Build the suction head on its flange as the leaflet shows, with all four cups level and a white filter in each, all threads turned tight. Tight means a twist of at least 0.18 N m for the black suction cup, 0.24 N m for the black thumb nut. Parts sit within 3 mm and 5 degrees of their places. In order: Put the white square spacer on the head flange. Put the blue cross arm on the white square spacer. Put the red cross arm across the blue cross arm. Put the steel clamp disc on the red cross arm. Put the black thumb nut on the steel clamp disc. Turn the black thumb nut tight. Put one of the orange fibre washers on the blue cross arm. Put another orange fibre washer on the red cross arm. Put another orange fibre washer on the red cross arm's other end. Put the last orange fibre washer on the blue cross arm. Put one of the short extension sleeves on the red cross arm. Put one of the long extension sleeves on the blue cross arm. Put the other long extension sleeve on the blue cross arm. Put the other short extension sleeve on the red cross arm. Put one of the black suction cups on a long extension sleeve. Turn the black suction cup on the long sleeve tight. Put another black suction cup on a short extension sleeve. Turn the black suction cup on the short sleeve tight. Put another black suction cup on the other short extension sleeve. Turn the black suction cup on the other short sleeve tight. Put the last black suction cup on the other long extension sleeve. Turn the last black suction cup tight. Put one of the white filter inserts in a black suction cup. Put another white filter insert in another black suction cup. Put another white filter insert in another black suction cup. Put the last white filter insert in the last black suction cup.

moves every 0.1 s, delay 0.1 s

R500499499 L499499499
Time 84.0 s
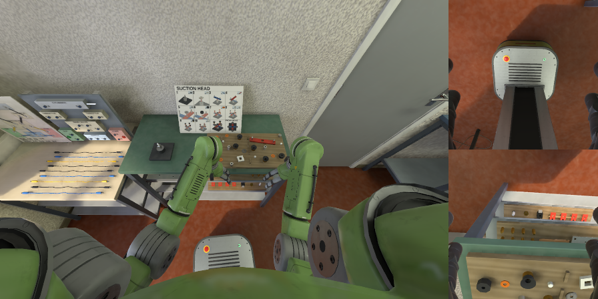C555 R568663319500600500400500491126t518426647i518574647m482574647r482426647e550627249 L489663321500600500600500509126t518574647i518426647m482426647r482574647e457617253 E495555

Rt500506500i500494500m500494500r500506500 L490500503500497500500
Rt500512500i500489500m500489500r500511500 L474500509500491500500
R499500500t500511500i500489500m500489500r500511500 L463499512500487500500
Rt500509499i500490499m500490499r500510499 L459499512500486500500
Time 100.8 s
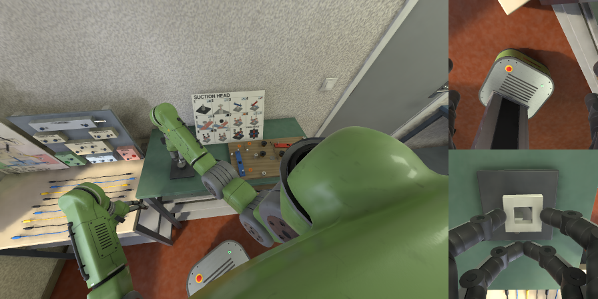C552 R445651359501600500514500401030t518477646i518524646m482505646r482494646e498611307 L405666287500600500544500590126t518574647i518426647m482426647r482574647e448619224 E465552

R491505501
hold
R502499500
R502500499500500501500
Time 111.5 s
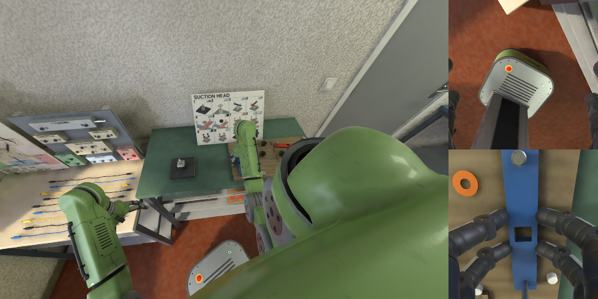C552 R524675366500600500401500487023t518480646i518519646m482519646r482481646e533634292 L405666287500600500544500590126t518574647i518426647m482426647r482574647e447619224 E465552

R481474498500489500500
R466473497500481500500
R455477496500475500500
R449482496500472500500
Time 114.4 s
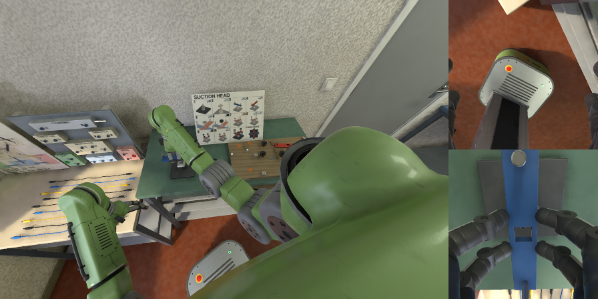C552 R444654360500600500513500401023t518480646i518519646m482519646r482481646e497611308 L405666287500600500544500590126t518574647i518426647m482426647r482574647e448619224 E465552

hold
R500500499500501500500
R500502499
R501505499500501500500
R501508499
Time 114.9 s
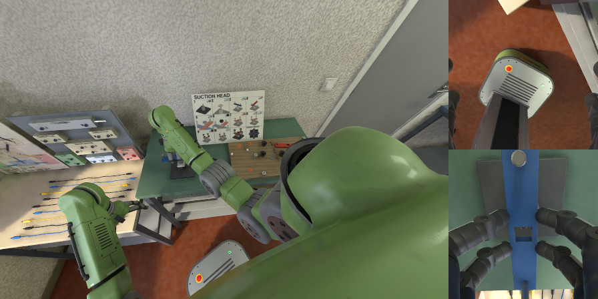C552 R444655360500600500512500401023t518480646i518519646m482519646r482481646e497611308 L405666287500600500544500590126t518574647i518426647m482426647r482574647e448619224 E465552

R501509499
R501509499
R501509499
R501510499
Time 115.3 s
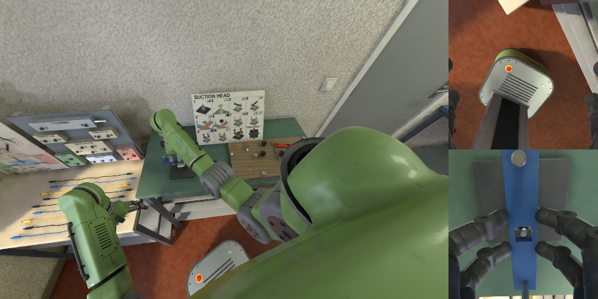C552 R444660360500600500511500401023t518480646i518519646m482519646r482481646e498614307 L405666287500600500544500590126t518574647i518426647m482426647r482574647e448619224 E465552

R501509500
R501509499
R501508499
R501509499
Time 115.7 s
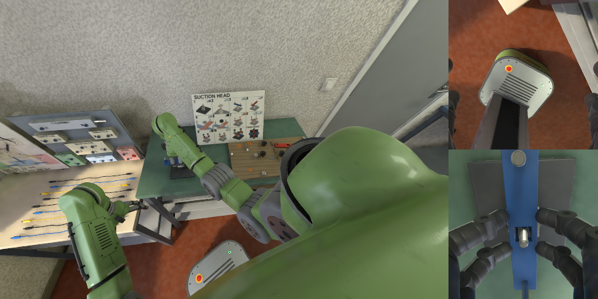C552 R444664360500600500511500401023t518480646i518519646m482519646r482481646e498616307 L405666287500600500544500590126t518574647i518426647m482426647r482574647e448619224 E465552

R500506499500499500500
R500503499500497500500
R501501499500495500500
R501500499500495500500
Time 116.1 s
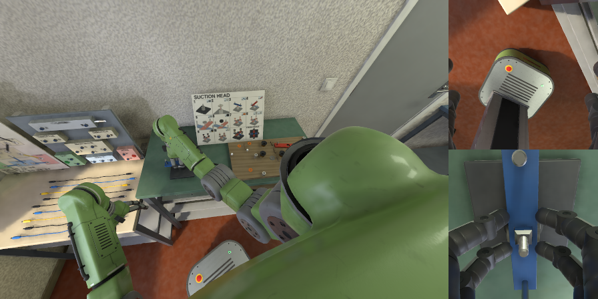C552 R444666360500600500514500401023t518481646i518519646m482519646r482481646e498617307 L405666287500600500544500590126t518574647i518426647m482426647r482574647e448619224 E465552

R501500499500497500500
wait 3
Rt500506498i500491497m500490497r500509497
Rt500501500i500499500m500499500r500501500
Rt500499500i500501500m500501500r500499500
Rt500499500i500501500m500501500r500499500
Rt500498500i500502500m500502500r500498500
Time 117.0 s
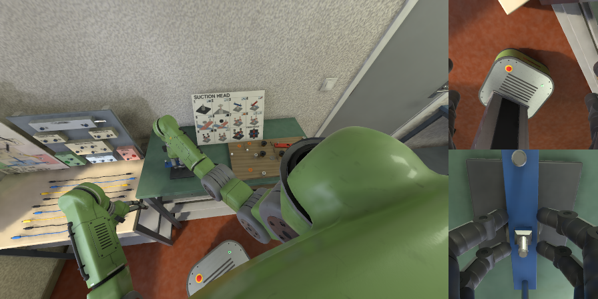C552 R444666361500600500518500402025t518479646i518521646m482521646r482479646e498617307 L405666287500600500544500590126t518574647i518426647m482426647r482574647e447619224 E465552

Rr500499500
hold
Ri500502500m500501500r500499500
Rt500499500m500501500r500498500
Rm500501500
Ri500501500m500501500
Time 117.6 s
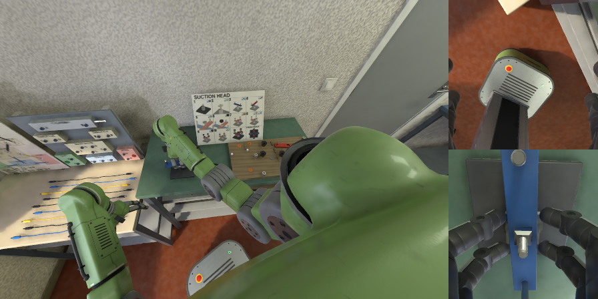C552 R444666360500600500518500402031t518477646i518524646m482523646r482476646e498617307 L405666287500600500544500590126t518574647i518426647m482426647r482574647e448619224 E465552

Rt500499500m500501500
hold
R501494500
R501484500
R506476501
R516471502
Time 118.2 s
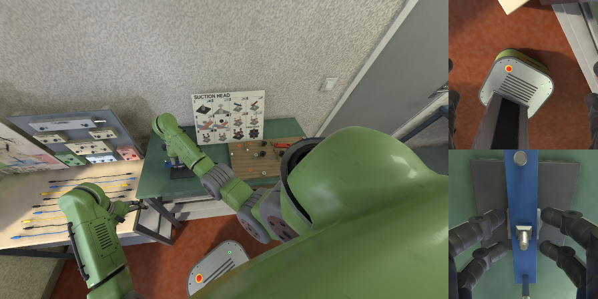C552 R444662361500600500518500402033t518476646i518524646m482524646r482476646e498616307 L405666287500600500544500590126t518574647i518426647m482426647r482574647e448619224 E465552

R530474505500501500500t500498500i500502500m500502500r500498500
R544479509500502500500
R553487511
R557493512500502499500
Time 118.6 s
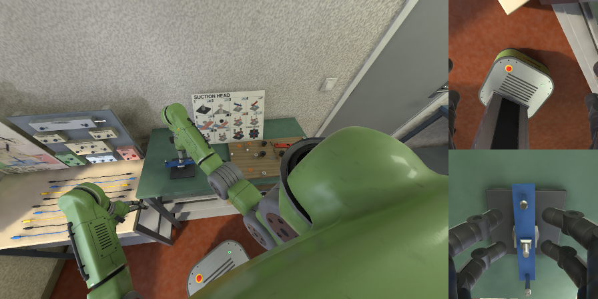C552 R458653364499600500516501401036t518474646i518526646m482526646r482474646e504613307 L405666287500600500544500590126t518574647i518426647m482426647r482574647e448619224 E465552

R557498512500503499500
R557500512499503499500
R557502512499502499500
R557503511500502499500
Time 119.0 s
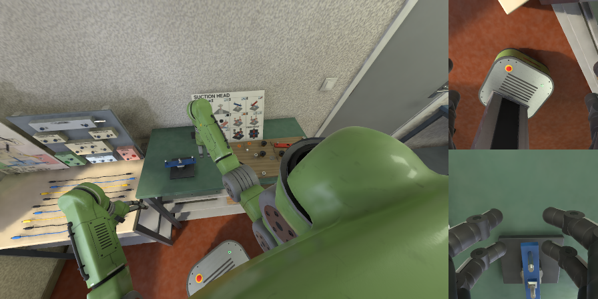C552 R481652369499600500513500401036t518474646i518526646m482526646r482474646e515613304 L405666287500600500544500590126t518574647i518426647m482426647r482574647e447619224 E465552

R557504511500503499500
R557503512500503499500
R556503512500502499500
R556504511500502499500
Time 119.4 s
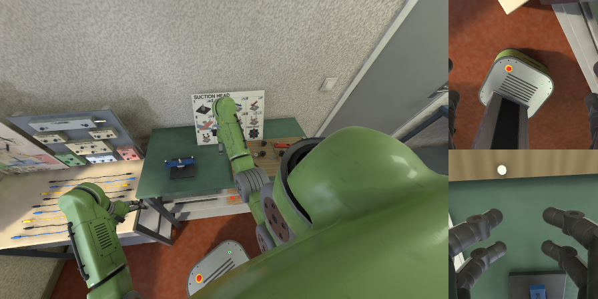C552 R504654374499600500509500400036t518474646i518526646m482526646r482474646e525614303 L405666287500600500544500590126t518574647i518426647m482426647r482574647e447619224 E465552

R556504511500502499500
R556503511500503499500
R556503511
R556503511500502499500e518491508 Le500501501
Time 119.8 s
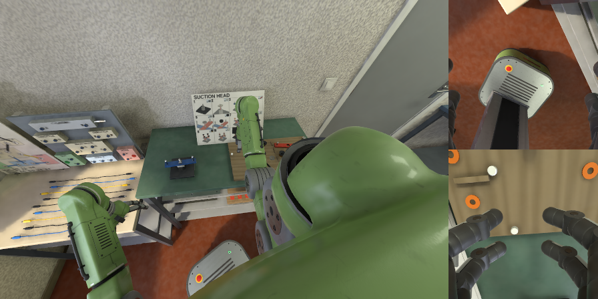C552 R527655379499600499506499400036t518474646i518526646m482526646r482474646e532614305 L405666287500600500544500590126t518574647i518426647m482426647r482574647e447619224 E465552

R556503511501503499500e518492510
R556502512501503500500e519495513
R555504511501502500500e520498515
R556503511501502499500e521495516
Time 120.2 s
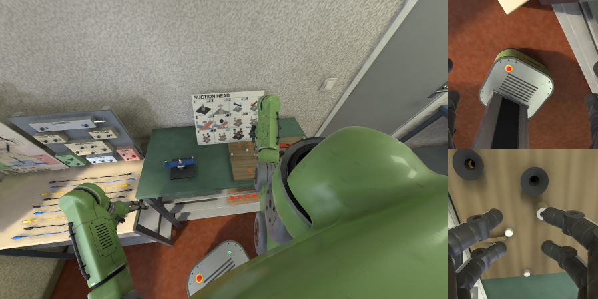C552 R550657384499600499503499400036t518474646i518526646m482526646r482474646e540611309 L405666287500600500544500590126t518574647i518426647m482426647r482574647e447620224 E465552

R556503511501503499500
R556503511
R555503511501502499500
R555503511501503499500
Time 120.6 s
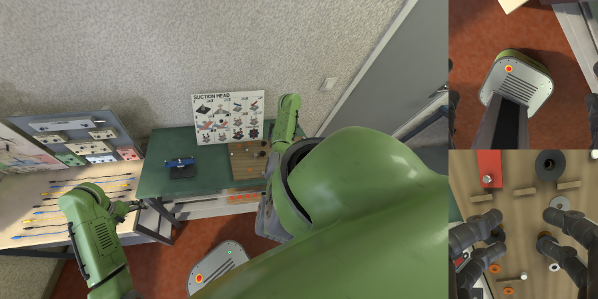C552 R574659389499600499499499400036t518474646i518526646m482526646r482474646e549609316 L405666287500600500544500590126t518574647i518426647m482426647r482574647e447620224 E465552

R554504511501503499500
R553506511501502499500
R546508509501502499500
R534509507
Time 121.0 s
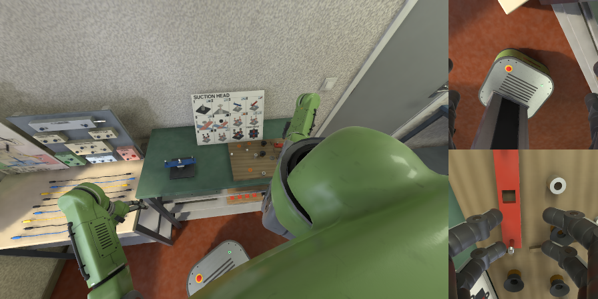C552 R596662394499600499496499400036t518474646i518526646m482526646r482474646e561604324 L405666287500600500544500590126t518574647i518426647m482426647r482574647e447620224 E465552

R519507504
R507502501
hold
hold
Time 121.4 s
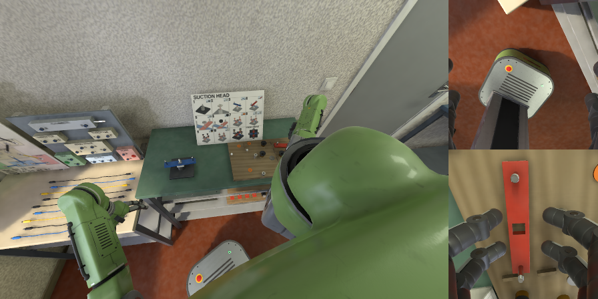C552 R603664396499600500495500400036t518474646i518526646m482526646r482474646e567602328 L405666287500600500544500590126t518574647i518426647m482426647r482574647e446620224 E465552

R499499499
hold
hold
hold
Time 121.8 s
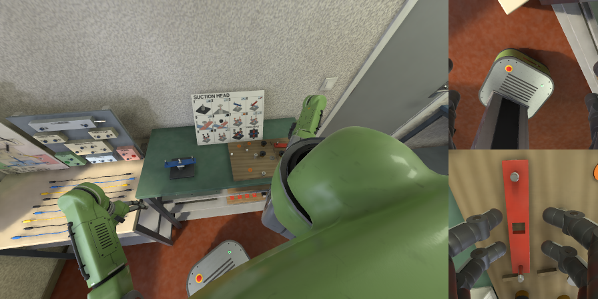C552 R603664396500600500495500400036t518474646i518526646m482526646r482474646e567602328 L405666287500600500544500590126t518574647i518426647m482426647r482574647e447620224 E465552

hold
R496505502
R494512504500499500500
R496515503
R498514501
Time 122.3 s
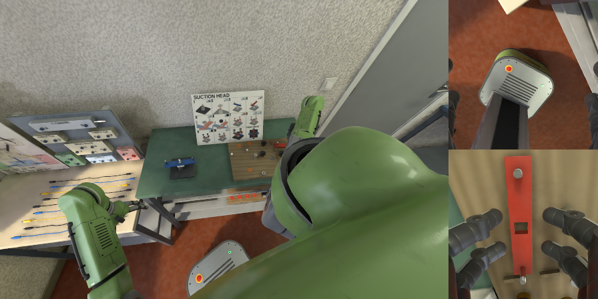C552 R602667397500600500495500400036t518474646i518526646m482526646r482474646e566603329 L405666287500600500544500590126t518574647i518426647m482426647r482574647e447620224 E465552

R500513499
R500512498
R500509498
R500506499
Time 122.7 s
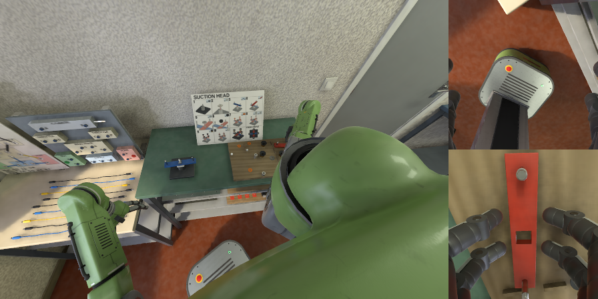C552 R602673397500600499496499400036t518474646i518526646m482526646r482474646e566605329 L405666287500600500544500590126t518574647i518426647m482426647r482574647e447620224 E465552

hold
R500500498
hold
Rt500504500i500495500m500495500r500504500
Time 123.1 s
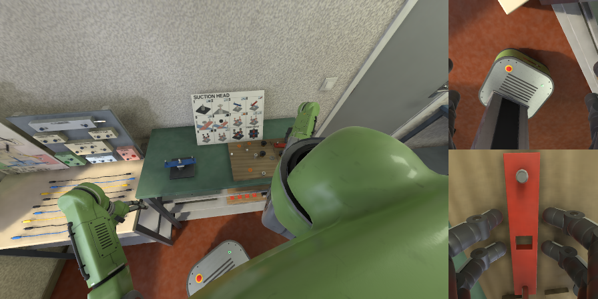C552 R602675398500600500496500400036t518474646i518526646m482526646r482474646e566605329 L405666287500600500544500590126t518574647i518426647m482426647r482574647e447620224 E465552

hold
Rt500504500r500504500
R499499499t500504500i500495500m500495500r500504500
Rt500504500r500504500
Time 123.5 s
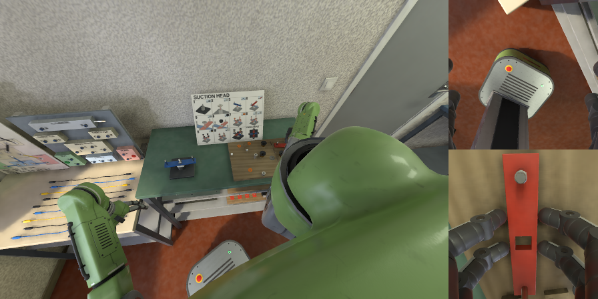C552 R602675397500600500496500400028t518478646i518522646m482522646r482478646e566605329 L405666287500600500544500590126t518574647i518426647m482426647r482574647e447620224 E465552

Rt500501500i500499500m500500501r500504500
Rt500503499i500495498m500495498r500505498
Rt500508497i500487495m500487495r500512495
Rt500513495i500480492m500480492r500519493
Rt500513495m500480492r500519493
Rm500481493
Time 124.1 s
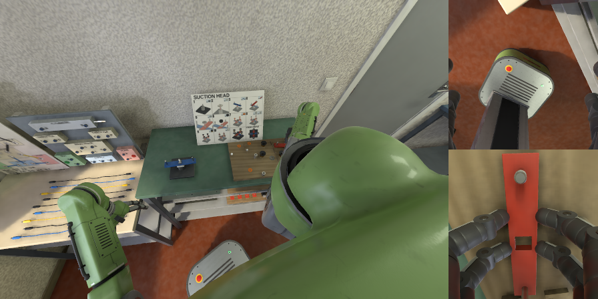C552 R602675397500600500496500400023t518480646i518519646m482519646r482480646e566605329 L405666287500600500544500590126t518574647i518426647m482426647r482574647e447620224 E465552

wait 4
R500498498
hold
hold
hold
R499489498
R497481498
R488477496500503500500
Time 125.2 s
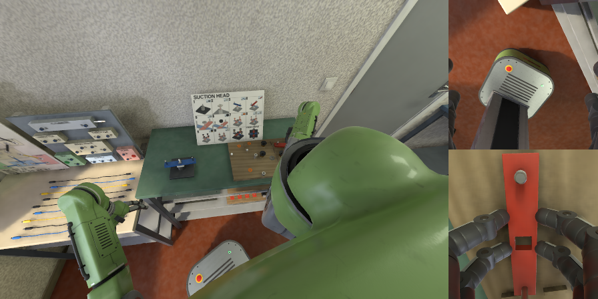C552 R602673397500600500496500400023t518480646i518519646m482519646r482481646e566605329 L405666287500600500544500590126t518574647i518426647m482426647r482574647e447620224 E465552

R476477492500506500500
R462479489500510500500
R452482487500512500500
R447487486499513501500
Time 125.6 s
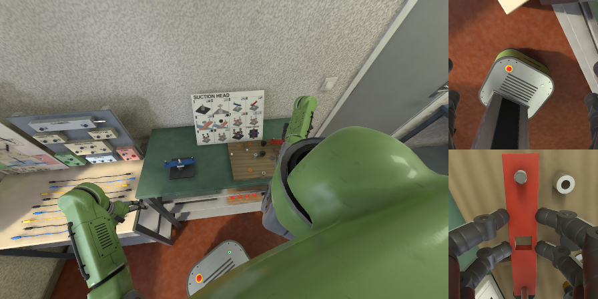C552 R590664394501600501485501401023t518480646i518519646m482519646r482480646e560607324 L405666287500600500544500590126t518574647i518426647m482426647r482574647e446620224 E465552

R446489485499513501500
R446491485499514501500
R446493486499514501500
R446494486499514501500
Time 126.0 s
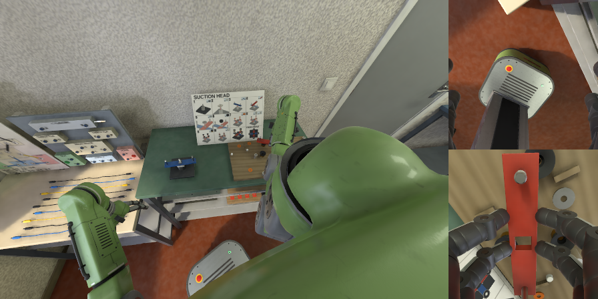C552 R569660389501600501467501406023t518480646i518519646m482519646r482481646e549612316 L405666287500600500544500590126t518574647i518426647m482426647r482574647e447620224 E465552

R445494485499514500500
R445493485499514500500
R445493485500513501500
R445494485500513501500
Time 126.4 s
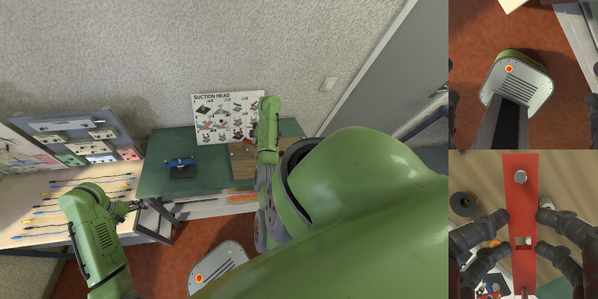C552 R547658383501600500449501414023t518480646i518519646m482519646r482480646e540615310 L405666287500600500544500590126t518574647i518426647m482426647r482574647e447620224 E465552

R445494485499514501500
R445494486499514501500e483496492 Le500501500
R446494486500514501500
R446494485500514501500
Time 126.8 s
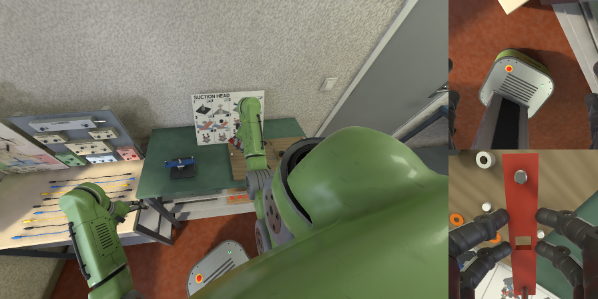C552 R524656378501600500433501425023t518480646i518519646m482519646r482481646e533617305 L405666287500600500544500590126t518574647i518426647m482426647r482574647e447621224 E465552

R446494485499513501500
R446493486499513501500
R447493486500513501500
R447493486500514501500
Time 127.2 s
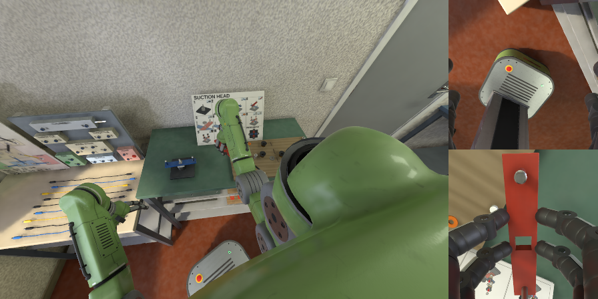C552 R502654372501600500420500440023t518480646i518519646m482519646r482480646e525617303 L405666287500600500544500590126t518574647i518426647m482426647r482574647e447621224 E465552

R446494485500514501500
R446493486500513501500
R447493485500513501500
R447494485500513500500
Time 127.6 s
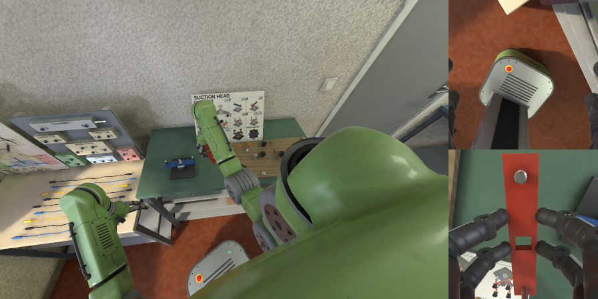C552 R480652367501600500410500456023t518480646i518519646m482519646r482480646e517617304 L405666287500600500544500590126t518574647i518426647m482426647r482574647e447621224 E465552

R447495486500514500500
R447496486500514501500
R448497486500513501500
R454500487500511501500
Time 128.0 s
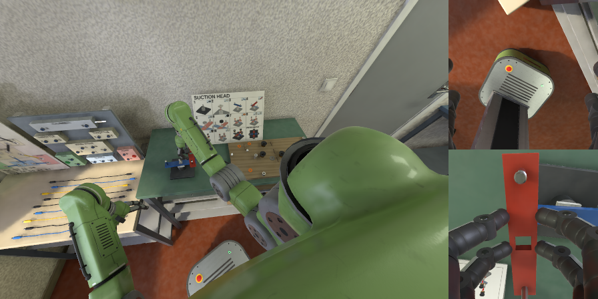C552 R458651361501600500403501475023t518480646i518519646m482519646r482481646e506615306 L405666287500600500544500590126t518574647i518426647m482426647r482574647e447621224 E465552

R462503489501510501500
R477508493501506502500
R490510497
R499507499500501501500
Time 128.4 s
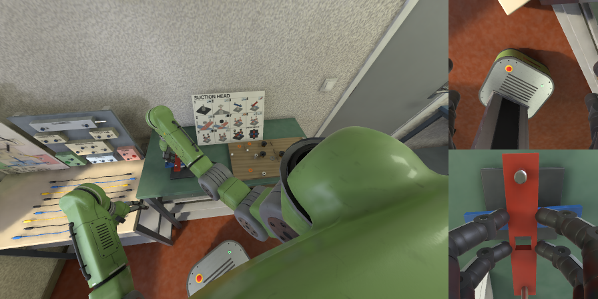C552 R444653357501600500401501487023t518480646i518519646m482519646r482481646e496617308 L406666287500600500544500590126t518574647i518426647m482426647r482574647e448621224 E465552

hold
hold
hold
hold
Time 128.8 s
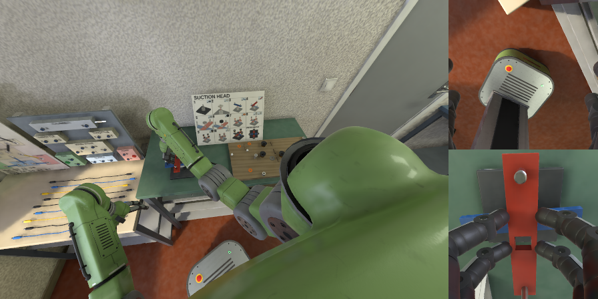C552 R443655357500600500401500488023t518480646i518519646m482519646r482481646e496619307 L405666287500600500544500590126t518574647i518426647m482426647r482574647e447621224 E465552

hold
R502500500
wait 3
R502500500
R503502500
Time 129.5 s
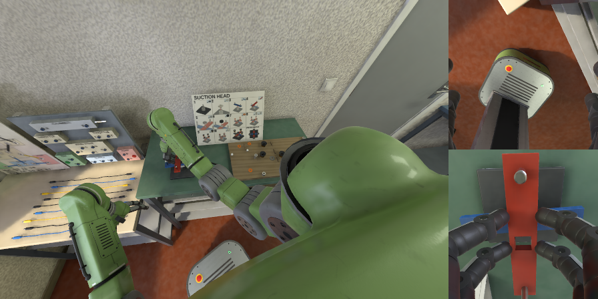C552 R444655357500600500401500488023t518480646i518519646m482519646r482481646e496619308 L405666287500600500544500590126t518574647i518426647m482426647r482574647e447621224 E465552

R503505500
R502508499
R501509499e501504498
R500508499e500503498
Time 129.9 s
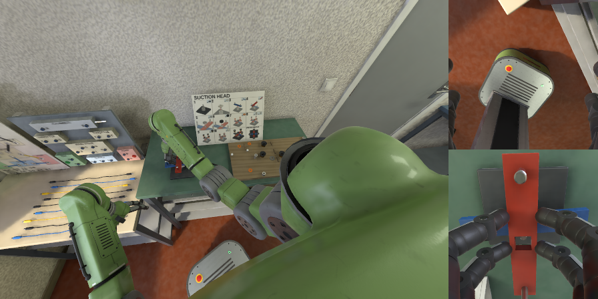C552 R444657358500600500401500488023t518480646i518519646m482519646r482480646e497621307 L405666287500600500544500590126t518574647i518426647m482426647r482574647e447621224 E465552

R501508499e501503499
R501508499
R501508499
R501508499
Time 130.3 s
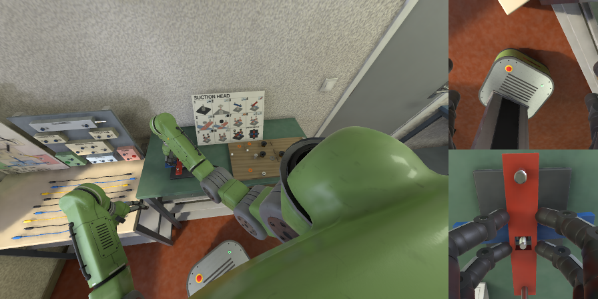C552 R444661358500600500401500488023t518480646i518519646m482519646r482481646e497622307 L405666287500600500544500590126t518574647i518426647m482426647r482574647e448621224 E465552

R501506499501498500500
R501503499501497500500
R501501499500495501500
R502500500500495501500
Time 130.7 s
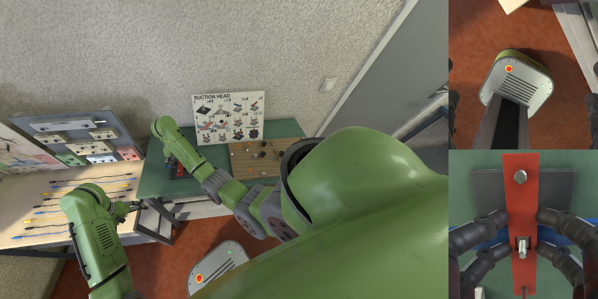C552 R444664358501600500401501485023t518480646i518519646m482519646r482480646e498624306 L405666287500600500544500590126t518574647i518426647m482426647r482574647e448621224 E465552

hold
R501499500500499500500
hold
hold
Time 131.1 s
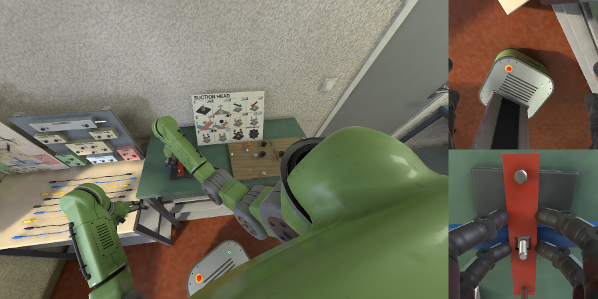C552 R444665358500600500402500481023t518480646i518519646m482519646r482480646e498624306 L405666287500600500544500590126t518574647i518426647m482426647r482574647e447621224 E465552

Rt500510497i500487496m500486495r500514495
Rt500503499i500495499m500495499r500505499
Rt500499500i500501500m500501500r500499500
Rt500499500i500501500m500501500r500499500
Rt500498500i500501500m500502500r500498500
R501500499i500501500
hold
Rr500499500
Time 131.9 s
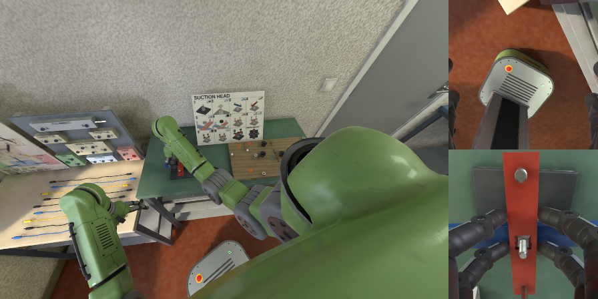C552 R444664358500600500402500481028t519477646i518522646m482521646r482478646e498624306 L405666287500600500544500590126t518574647i518426647m482426647r482574647e447621224 E465552

hold
Rm500501500
Rr500499500
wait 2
R501490499m500501500r500499500
R501479499
R502470500i500501500m500502500
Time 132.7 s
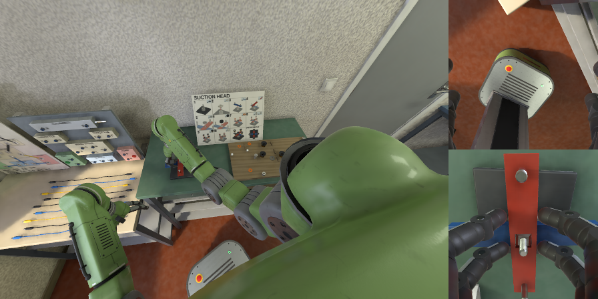C552 R444662358500600500402500481029t519477646i518522646m482522646r482477646e498623306 L405666287500600500544500590126t518574647i518426647m482426647r482574647e447621224 E465552

R506469501m500500501r500501500
R519473503500499499500t500502499i500495499m500495499r500504499
R533480505t500500501i500500501m500499500r500501500
R545489507500499500500t500503500i500495499m500496499r500504500
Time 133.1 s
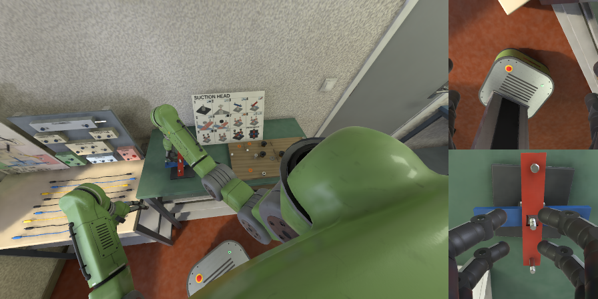C552 R449651359500600501402500480026t519478646i518520646m482521646r482479646e499617307 L405666287500600500544500590126t518574647i518426647m482426647r482574647e448621224 E465552

R553496509499498500500t500499501i500502501m500502501r500499501
R556502510499498499500i500502500
R556505510500498499500
R554507510500498499500m500501500
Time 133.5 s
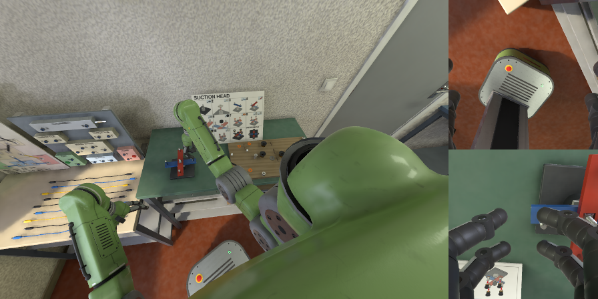C552 R470649363499600500403500478028t519478647i518521647m482522647r482478646e510615304 L405666287500600500544500590126t518574647i518426647m482426647r482574647e447621224 E465552

R555507510
R555507510500499499500
R555507509500498499500
R554507509500498499500
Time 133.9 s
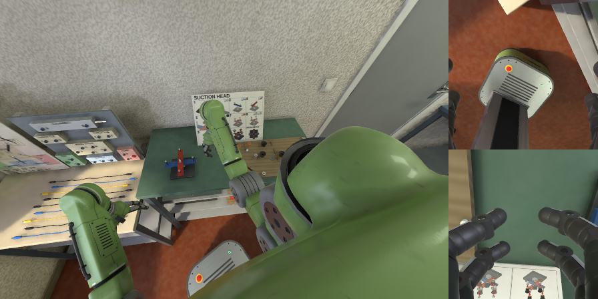C552 R493652367499600500403499476029t519477647i518522647m482522647r482478647e521617301 L405666287500600500544500590126t518574647i518426647m482426647r482574647e447621224 E465552

R554507510500498499500
R555507510
R555507509500498499500
R555507509
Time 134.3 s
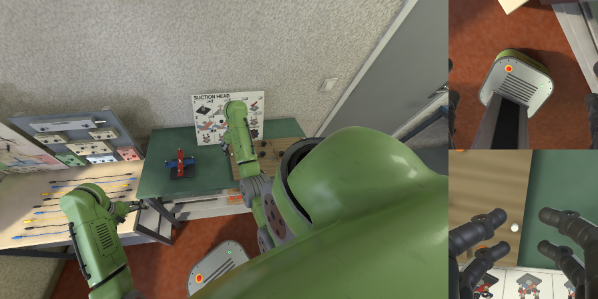C552 R515655371500600500404500473029t519477647i518522647m482522647r482478647e529618300 L405666287500600500544500590126t518574647i518426647m482426647r482574647e447621224 E465552

R553507509500498500500
R554507509
R554507509500498499500
R552509509
